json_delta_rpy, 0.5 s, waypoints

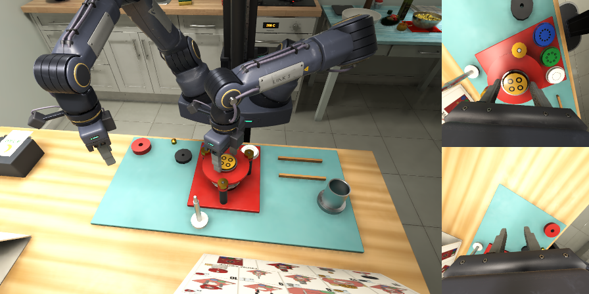R 548 -283 1042, 0 0 -100, -81 -58 0, 37. L 487 7 986, 0 0 -100, -88 48 0, 63. Base. Camera 912 59 1495, -67 -10 -73, -12 99 -3

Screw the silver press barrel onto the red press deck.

{"right": {"position": {"x": 0.0, "y": 0.7, "z": 0.1}}, "left": {"position": {"x": 4.6, "y": 31.6, "z": 21.3}, "rotation": {"roll": 0.2, "pitch": -0.4, "yaw": 11.9}}, "base": {"forward": 0.2, "left": 0.3, "turn_left": 0.0}}
